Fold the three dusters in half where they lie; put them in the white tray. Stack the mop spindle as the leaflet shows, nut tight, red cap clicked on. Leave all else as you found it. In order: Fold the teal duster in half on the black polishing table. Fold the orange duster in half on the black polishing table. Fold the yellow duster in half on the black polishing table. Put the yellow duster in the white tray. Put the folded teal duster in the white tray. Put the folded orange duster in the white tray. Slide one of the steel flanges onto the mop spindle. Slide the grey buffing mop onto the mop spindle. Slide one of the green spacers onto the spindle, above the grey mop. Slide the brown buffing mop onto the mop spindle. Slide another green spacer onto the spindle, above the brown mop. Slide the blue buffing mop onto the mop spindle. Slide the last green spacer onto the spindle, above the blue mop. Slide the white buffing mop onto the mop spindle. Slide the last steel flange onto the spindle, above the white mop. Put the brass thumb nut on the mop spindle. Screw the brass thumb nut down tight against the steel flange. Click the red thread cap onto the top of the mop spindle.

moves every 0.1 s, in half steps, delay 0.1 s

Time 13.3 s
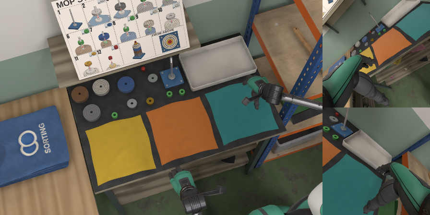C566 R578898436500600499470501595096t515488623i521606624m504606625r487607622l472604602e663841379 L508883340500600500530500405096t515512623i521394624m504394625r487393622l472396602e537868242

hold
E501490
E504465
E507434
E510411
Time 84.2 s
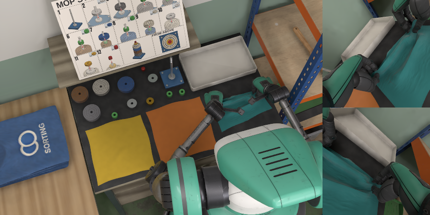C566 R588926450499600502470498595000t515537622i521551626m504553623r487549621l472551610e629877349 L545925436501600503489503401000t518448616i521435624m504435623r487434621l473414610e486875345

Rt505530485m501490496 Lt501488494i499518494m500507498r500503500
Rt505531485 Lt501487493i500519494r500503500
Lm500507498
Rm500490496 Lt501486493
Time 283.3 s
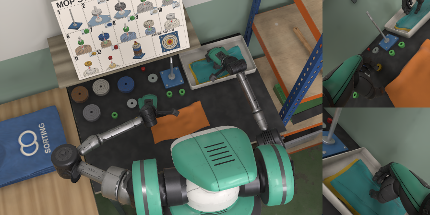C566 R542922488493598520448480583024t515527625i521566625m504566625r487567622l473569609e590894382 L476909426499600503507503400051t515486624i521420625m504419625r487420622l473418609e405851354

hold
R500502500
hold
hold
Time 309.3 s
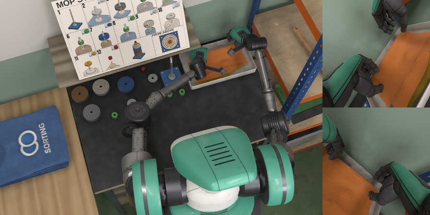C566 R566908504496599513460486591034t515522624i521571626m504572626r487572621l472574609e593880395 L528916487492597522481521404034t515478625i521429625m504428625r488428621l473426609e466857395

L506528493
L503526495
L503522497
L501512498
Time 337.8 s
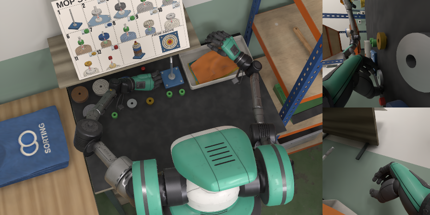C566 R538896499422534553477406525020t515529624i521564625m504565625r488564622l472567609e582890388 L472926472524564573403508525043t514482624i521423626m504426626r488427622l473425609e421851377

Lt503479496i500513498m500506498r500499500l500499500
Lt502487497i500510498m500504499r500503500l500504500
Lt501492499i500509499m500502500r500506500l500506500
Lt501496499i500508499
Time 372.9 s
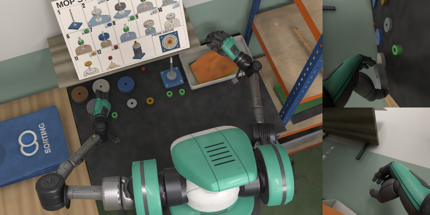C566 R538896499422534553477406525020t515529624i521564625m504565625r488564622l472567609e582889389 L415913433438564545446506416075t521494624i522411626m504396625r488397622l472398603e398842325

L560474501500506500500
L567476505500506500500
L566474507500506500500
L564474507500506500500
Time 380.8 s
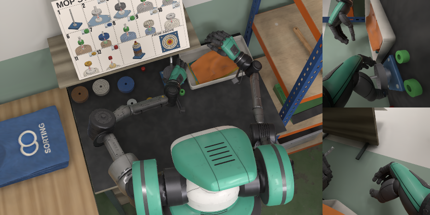C566 R538896499422534553477406525020t515529624i521564625m504565625r488564622l472567609e582890388 L494917474454562564421504439075t521493624i522410626m504396625r487397622l472398603e433851386

L500510500
L500508500
L500498500
hold
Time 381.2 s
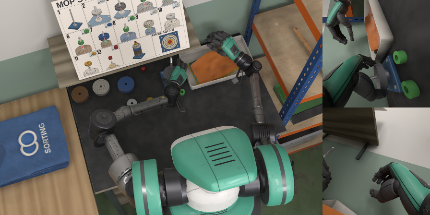C566 R538896499422534553477406525020t515529624i521564625m504565625r488564622l472567609e582890388 L495918474454562564421504439075t520493624i522410626m504396625r487397622l472398603e434852386

hold
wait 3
Lt500493499i500509500
Lt500499500i500502500
Lt500501500i500499500m500499500r500499500
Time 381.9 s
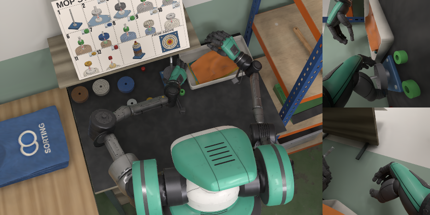C566 R538896499422534553477406525020t515529624i521564625m504565625r488564622l472567609e582890388 L494918474454562564421504439076t520494624i523409626m504396625r488397622l472398603e433852386

Lt500502500i500499500m500498500r500498500
Lt500502500i500499501m500497500r500497500
Lt500503500i500498501
Lt499508500i499494500l500499500
Lt497511500i499493499l500499499
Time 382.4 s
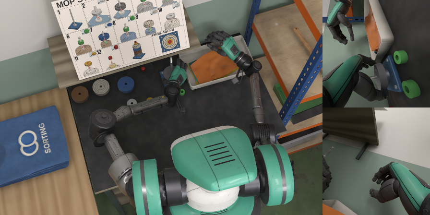C566 R538896499422534553477406525020t515529624i521564625m504565625r488564622l472567609e582890388 L495918474454562564421504439085t520499624i522404627m504393625r487393621l472397603e434852386

Lt496508500l500499499
Li499499499l500498499
Lt498500500i499501499
Lm500501500r500501500
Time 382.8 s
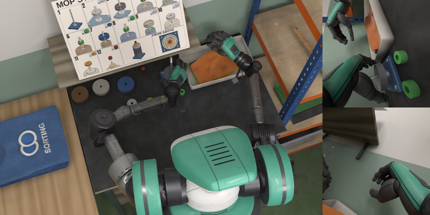C566 R538896499422534553477406525020t515529624i521564625m504565625r488564622l472567609e582890388 L495918474454562564421504439095t516507624i521401626m504393625r487393621l472397603e434852386

L504496493m500503500r500502500
L513490481m500504500r500503500
L520484472500498500500t499499500m500504500r500504500l500501500
L520482464501496498500m500504500r500504500l500502501
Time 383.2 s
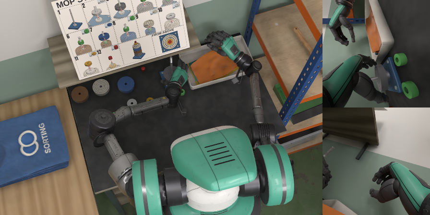C566 R538896499422534553477406525020t515529624i521564625m504565625r488564622l472567609e582890388 L497916471454562563421504439092t516506624i521401625m504397625r488397622l472397603e433851386

L515482460501494496500m500504500r500503500l500502501
L510482461501490496500l500502501
L506484460503488495500l500503502
L504490460503486495500e499502498
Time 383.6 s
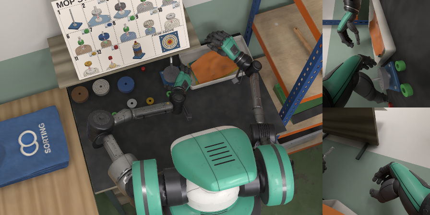C566 R538896499422534553477406525020t515529624i521564625m504565625r488564622l472567609e582890388 L499912462452563561425508434089t515505624i521401625m504401625r488400622l472399604e432852385

L502496461503486495500l500501501
L500498463501486496500
L493502463501484498500
L491504464501484498500
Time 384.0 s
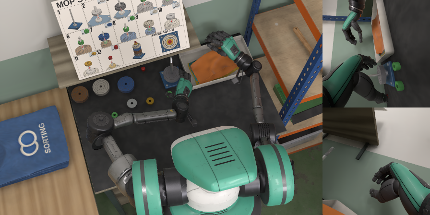C566 R538896499422534553477406525020t515529624i521564625m504565625r488564622l472567609e582889389 L499912454448563557433511426089t515505624i521401625m504401625r488400622l472401605e431854384

L488508466501486498500
L487508472501488498500
L491506479500492500500
L496504491500496500500
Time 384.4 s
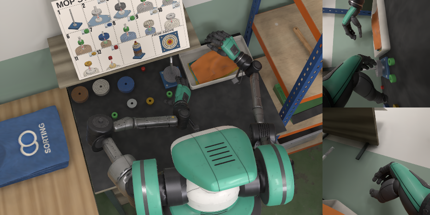C566 R538896499422534553477406525020t515529624i521564625m504565625r488564622l472567609e582889389 L496914448444564553440513421089t515505624i521401625m504401625r488400622l472401605e431856383

hold
L500500500
hold
Lt500494500i500506500m500505500r500505500l500504502
L497502503498500501500t500488500i500511500m500511500r500510500l500509504
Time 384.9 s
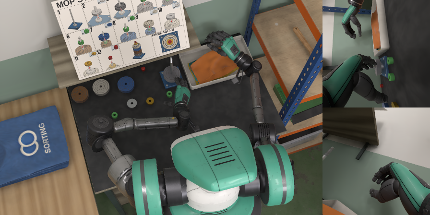C566 R538896499422534553477406525020t515529624i521564625m504565625r488564622l472567609e582889389 L496914448444564552440513421086t515504624i521403625m504402625r488401622l473402606e431857383

L497504505t500486500i500513500m500513500r500512500l500511504
L496504507t500487500i500513500m500512500r500512500l500511502
L494506507499500502500t500487500i500513500m500512500r500512500l500512500
L494506507497500503500t500497500i500501500m499500500r500507500l500505500
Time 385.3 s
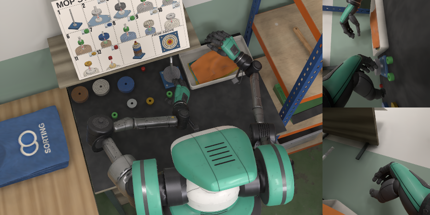C566 R538896499422534553477406525020t515529624i521564625m504565625r488564622l472567609e582889389 L495915449443564552440511421052t515487624i521420625m504419625r488417622l473418609e431857383

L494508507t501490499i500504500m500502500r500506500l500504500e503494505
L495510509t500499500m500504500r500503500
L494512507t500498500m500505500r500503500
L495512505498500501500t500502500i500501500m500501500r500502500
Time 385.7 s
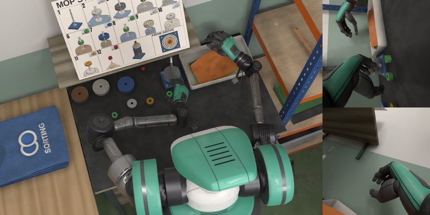C566 R538896499422534553477406525020t515529624i521564625m504565625r488564622l472567609e582890388 L494917451443564551440509420044t515482624i521424625m504423625r488423622l473422609e431856383

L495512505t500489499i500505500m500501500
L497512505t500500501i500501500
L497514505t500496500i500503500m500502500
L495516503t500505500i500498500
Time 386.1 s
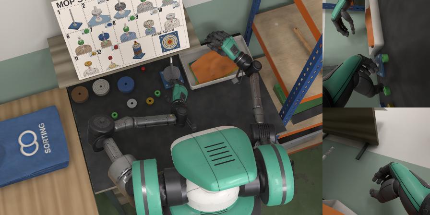C566 R538896499422534553477406525020t515529624i521564625m504565625r488564622l472567609e582890388 L493920452442564550440508420038t515478624i521427625m504424625r488424622l473422609e431857383

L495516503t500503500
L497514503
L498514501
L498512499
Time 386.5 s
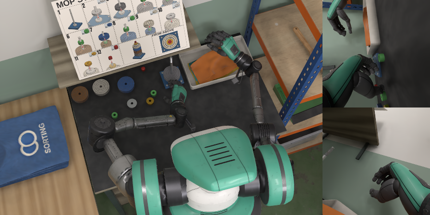C566 R538896499422534553476406525020t515529624i521564625m504565625r488564622l472567609e582890388 L492924452442564550440508420041t515481624i521425625m504424625r488424622l473422609e432859383

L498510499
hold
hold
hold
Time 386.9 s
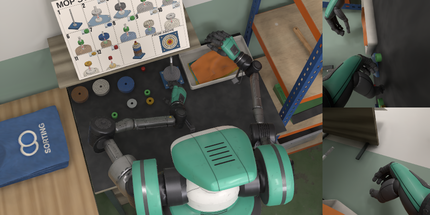C566 R538896499422534553477406525020t515529624i521564625m504565625r488564622l472567609e582890388 L492925452442564550440508420042t515481624i521425625m504424625r488424622l473422609e432860383

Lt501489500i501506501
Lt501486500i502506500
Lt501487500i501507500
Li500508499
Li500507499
